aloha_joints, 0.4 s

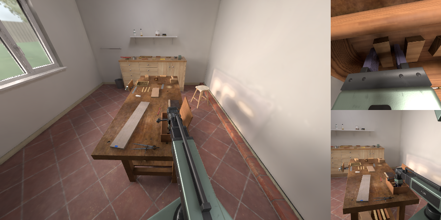R joints 22 60 60 0 -90 93, 534 -195 26, 0 0 -100, 91 -43 0, 40. Torso joints 599. Base. Camera 33 128 637, 72 -39 -57, -47 -88 0
[0.384, 0.060, 0.060, 0.001, -1.567, 1.627, 0.43, 0.599, 0.000, 0.000, 0.000]

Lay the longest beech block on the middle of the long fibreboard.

[0.383, 0.060, 0.060, 0.001, -1.567, 1.627, 0.25, 0.599, 0.000, 0.000, 0.000]
